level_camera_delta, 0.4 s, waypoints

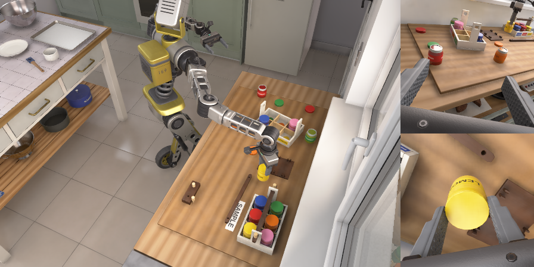R 229 1203 888, 0 100 0, -32 0 95, 50. L 63 1123 1683, 53 17 -83, -84 0 -54, 90. Base. Camera 1328, -3 74 67, 100 4 0

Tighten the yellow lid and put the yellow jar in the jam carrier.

R499419548500423499490 L500500500 B500500500
